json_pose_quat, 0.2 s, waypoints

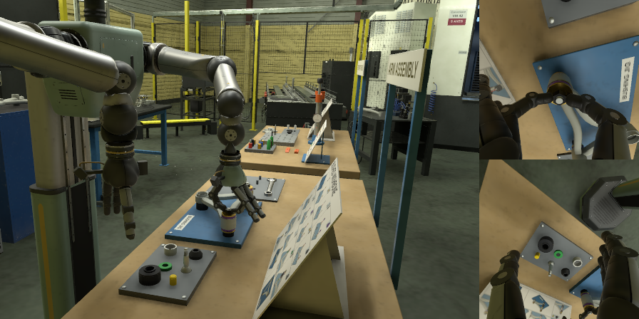R 374 -371 149, -1 0 -100, -71 71 1, 126, tips 0 -75 145, 23 74 147, 0 74 147, -23 74 147. L 532 -82 79, 0 -1 -100, -97 25 0, 17, tips 0 19 129, 23 -103 129, 0 -16 131, -23 -98 133. Base. Camera 857 -1073 499, -28 93 -24, 96 29 3
{"right": {"position": [0.374, -0.371, 0.149], "rotation": [0.003, 0.382, -0.924, -0.003], "gripper": 0.126, "thumb": [0.000, -0.075, 0.145], "index": [0.023, 0.074, 0.147], "middle": [0.000, 0.074, 0.147], "ring": [-0.023, 0.074, 0.147]}, "left": {"position": [0.532, -0.082, 0.079], "rotation": [0.002, 0.614, -0.789, 0.002], "gripper": 0.017, "thumb": [0.000, 0.019, 0.129], "index": [0.023, -0.103, 0.129], "middle": [0.000, -0.016, 0.131], "ring": [-0.023, -0.098, 0.133]}, "base": [0.000, 0.000, 0.000]}

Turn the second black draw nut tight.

{"right": {"position": [0.374, -0.370, 0.149], "rotation": [0.003, 0.381, -0.924, 0.000]}, "left": {"position": [0.531, -0.082, 0.078], "rotation": [0.002, 0.634, -0.773, 0.002], "gripper": 0.000, "thumb": [0.000, 0.013, 0.124], "index": [0.023, -0.097, 0.134], "middle": [0.000, -0.004, 0.123], "ring": [-0.023, -0.096, 0.134]}, "base": [0.001, -0.001, 0.000]}
